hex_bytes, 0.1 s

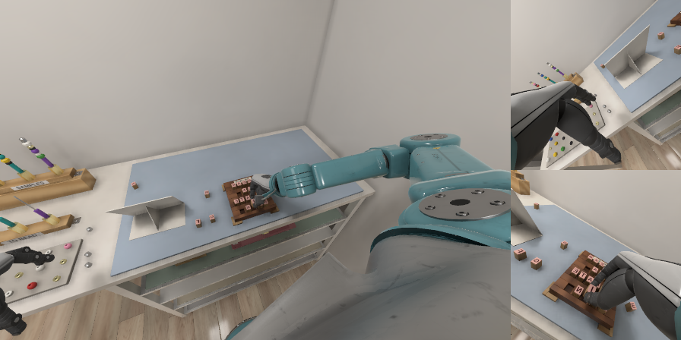R -4 479 337, -26 96 -9, -35 0 94, 5, tips 15 32 124, 16 59 125, 6 45 63. L -421 392 74, 0 100 0, 40 0 -92, 96, tips 15 12 123, 21 -106 124, 4 -106 125. Base. Head -35 45. Camera 553, 0 71 71, 100 0 0

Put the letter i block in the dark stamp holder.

7F080A82581C7D483FFFF800800800800800800800800800800800800800800800000800800800800800800800800800800800800800800
